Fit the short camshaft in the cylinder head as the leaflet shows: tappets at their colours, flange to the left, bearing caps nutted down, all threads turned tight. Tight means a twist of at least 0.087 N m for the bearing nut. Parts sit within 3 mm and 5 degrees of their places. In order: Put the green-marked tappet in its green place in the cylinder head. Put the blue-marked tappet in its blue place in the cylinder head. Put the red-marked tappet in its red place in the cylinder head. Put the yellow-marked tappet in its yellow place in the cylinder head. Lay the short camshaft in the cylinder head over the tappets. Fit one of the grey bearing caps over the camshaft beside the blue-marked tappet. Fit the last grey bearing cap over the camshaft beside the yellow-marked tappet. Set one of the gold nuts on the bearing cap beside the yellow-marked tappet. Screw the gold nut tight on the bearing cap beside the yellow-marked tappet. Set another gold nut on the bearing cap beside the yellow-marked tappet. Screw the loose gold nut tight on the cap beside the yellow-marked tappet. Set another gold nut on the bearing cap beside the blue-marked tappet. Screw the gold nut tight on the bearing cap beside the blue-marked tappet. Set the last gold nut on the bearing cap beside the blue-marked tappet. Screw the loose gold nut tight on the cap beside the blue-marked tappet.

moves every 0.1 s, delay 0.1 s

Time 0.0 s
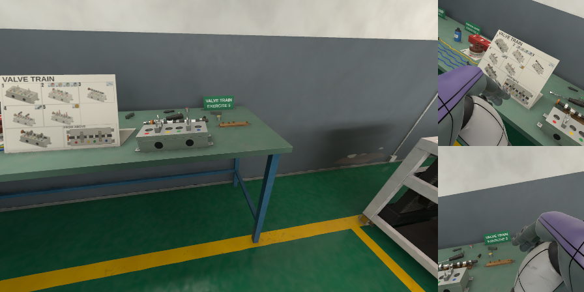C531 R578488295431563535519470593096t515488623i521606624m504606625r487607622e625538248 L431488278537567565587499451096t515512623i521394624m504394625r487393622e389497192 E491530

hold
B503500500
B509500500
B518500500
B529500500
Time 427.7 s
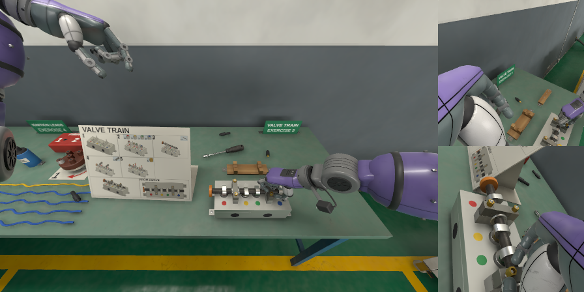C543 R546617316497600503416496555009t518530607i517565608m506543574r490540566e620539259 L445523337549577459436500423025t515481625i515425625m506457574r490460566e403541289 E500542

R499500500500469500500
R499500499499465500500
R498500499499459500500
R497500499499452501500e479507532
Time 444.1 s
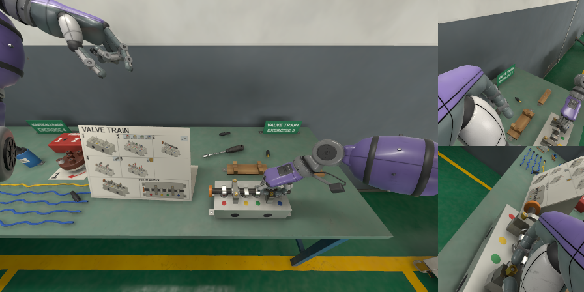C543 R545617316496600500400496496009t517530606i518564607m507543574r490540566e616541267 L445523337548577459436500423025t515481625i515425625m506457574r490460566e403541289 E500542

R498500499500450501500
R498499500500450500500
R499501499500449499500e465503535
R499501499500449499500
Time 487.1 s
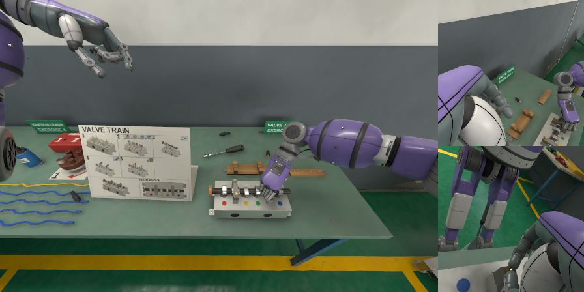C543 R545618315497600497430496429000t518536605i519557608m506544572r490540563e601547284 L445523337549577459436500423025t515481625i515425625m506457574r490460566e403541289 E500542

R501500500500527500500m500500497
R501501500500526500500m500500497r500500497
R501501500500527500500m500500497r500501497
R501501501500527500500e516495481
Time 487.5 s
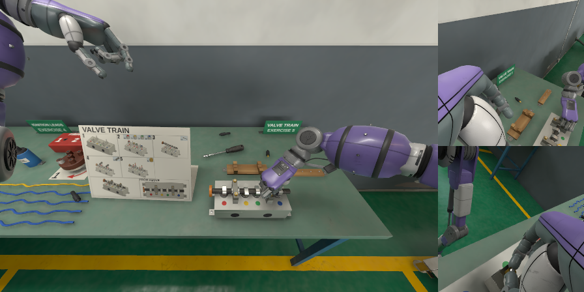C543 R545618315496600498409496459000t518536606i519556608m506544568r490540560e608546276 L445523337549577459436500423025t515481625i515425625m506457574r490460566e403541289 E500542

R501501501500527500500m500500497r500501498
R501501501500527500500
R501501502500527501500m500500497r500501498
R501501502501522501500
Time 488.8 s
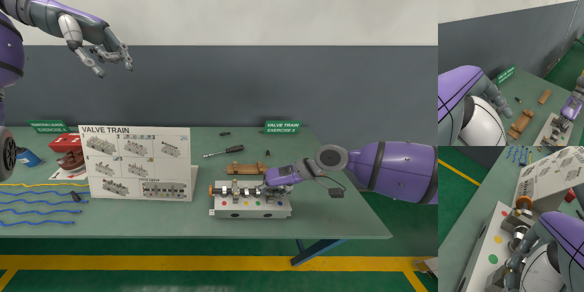C543 R545618316495600501402495517001t518535606i519557608m506544563r490542556e617543263 L445523337549577459436500423025t515481625i515425625m506457574r490460566e403541289 E500542

Rt500497500i500503500
Rt500494501i499507500m500500502r500500502
Rt500494501m500500506r500499505
Rt500498500r500499505
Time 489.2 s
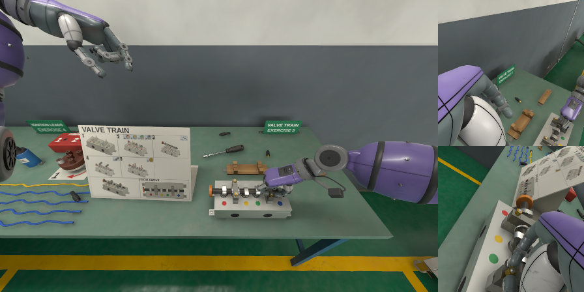C543 R545618315496600501402496517005t518532606i518560608m506544563r490542556e617543264 L445523337549577459436500423025t515481625i515425625m506457574r490460566e403541289 E500542

Rm500500506r500499506
R500500499500499500500m500500506r500499505
R500499500500495500500i500500499r500499504
R500499500500489501500
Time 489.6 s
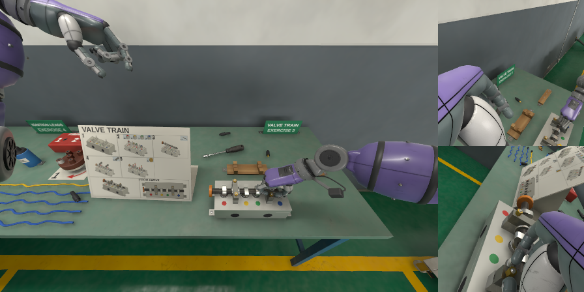C543 R545618315496600501401496517010t518529606i517565608m506543571r490541564e617543264 L445523337549577459436500423025t515481625i515425625m506457574r490460566e403541289 E500542

R499499500500482501500r500500501e493501512
R499500500500477500500m500500501
R499500500500479500500
R500501500500484500500
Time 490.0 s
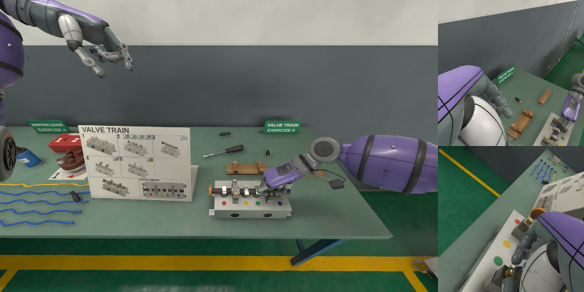C543 R545617315495600500401495490009t518530606i518565607m506543574r490540566e615544268 L445523337549577459436500423025t515481625i515425625m506457574r490460566e403541289 E500542

hold
R500500499500497499500
R500500499
hold
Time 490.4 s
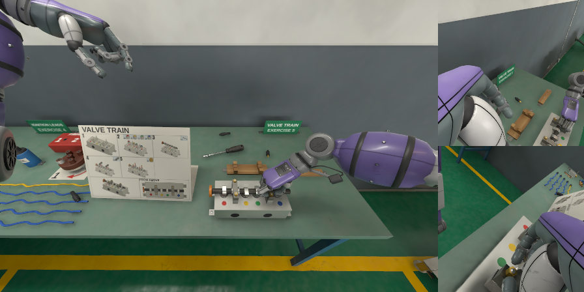C543 R545618315495600499402495480009t518530606i518565607m506543574r490540566e613545271 L445523337549577459436500423025t515481625i515425625m506457574r490460566e403541289 E500542

Rt500503500i500498500
Rt500505500i501495500
hold
Ri501495500
Ri500495500
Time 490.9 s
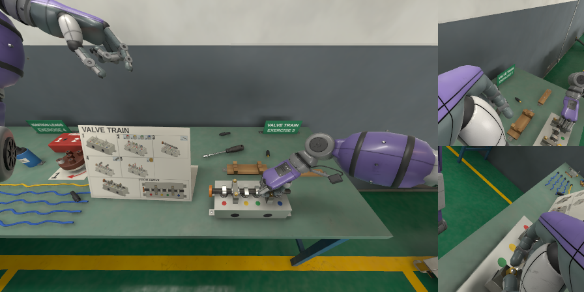C543 R545618315496600499402496479004t518533606i518561608m506543574r490540566e613545271 L445523337549577459436500423025t515481625i515425625m506457574r490460566e403541289 E500542

Rt500496500i500495500
Ri500495500
Rt500506497i501494496m500500499r500500499
Rt502516493i503488491m500500497r500500497
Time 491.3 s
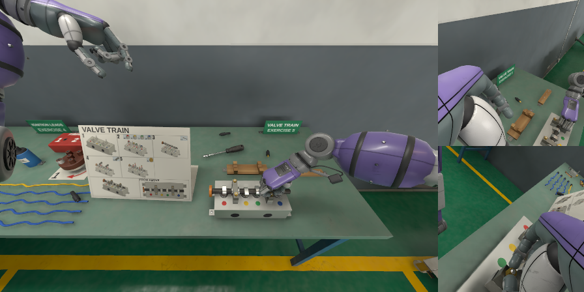C543 R545618315496600499402496480004t518531606i518557608m506543574r490540566e613545271 L445523337549577459436500423025t515481625i515425625m506457574r490460566e403541289 E500542

Rt502522488i504483486
R501500500500501501500t502519489i504483488m500500497r500500497
R500501500500506501500t502520488i504481487m500500497r500500497
R500501500500512500500t503519488m500500497
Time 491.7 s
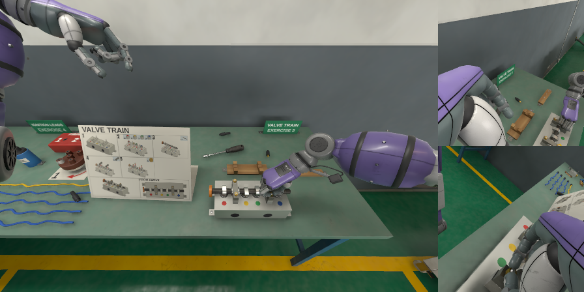C543 R545618315496600499402496480000t517535606i519556608m506543571r490540563e613545270 L445523337549577459436500423025t515481625i515425625m506457574r490460566e403541289 E500542

R500501500500516500500m500500497r500500497
R500501500500519500500m500500497r500501497
R500501500500520500500
R501502500500520500500i504481486m500500497r500501498e506493490
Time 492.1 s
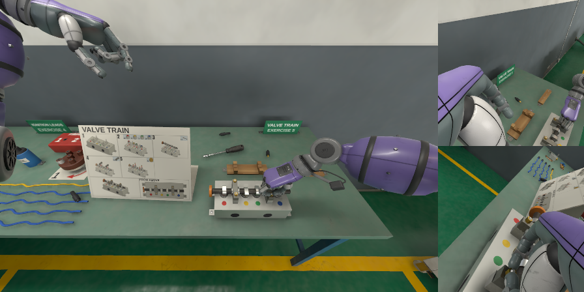C543 R545617315495600500400495501000t517536606i519556608m507544567r490541559e616544266 L445523337549577459436500423025t515481625i515425625m506457574r490460566e403541289 E500542

R501502501500520500500
R501501501500520500500
R501501501500520500500m500501498r500501499
R502501501500520500500
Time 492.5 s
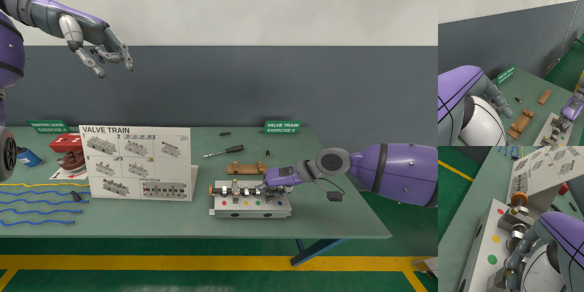C543 R545618316496600502404496528000t515535606i519556608m507544565r490541557e618542262 L445523337549577459436500423025t515481625i515425625m506457574r490460566e403541289 E500542

R502501501500520500500
R502502501500520500500
R502502501500520500500
R503501501500520500500
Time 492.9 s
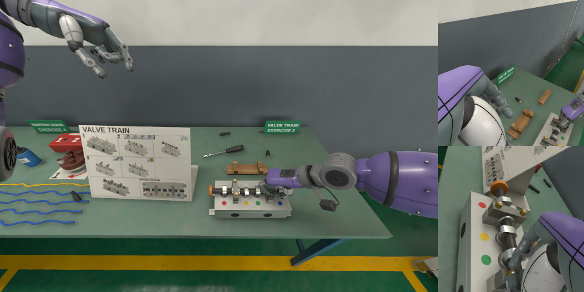C543 R545618315496600503415496553000t514535606i519556608m507545563r490542556e620541259 L445523337549577459436500423025t515481625i515425625m506457574r490460566e404541289 E500542

R503502502500521500500
R503502502500521500500t508520487i504481487r500501499
R504502502500519500500
R504502503500516500500
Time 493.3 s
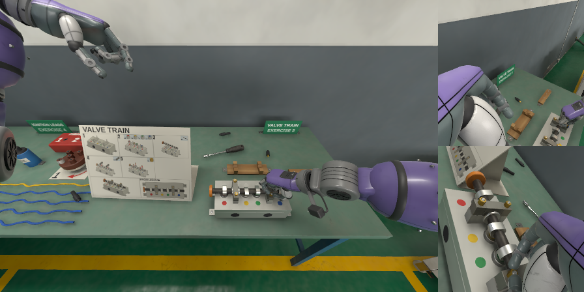C543 R545618315497600504433495574000t512535606i519556608m507545563r490543556e621544256 L445523337549577459436500423025t515481625i515425625m506457574r490460566e404541289 E500542

R505502503500511499500
hold
hold
Rt511520486
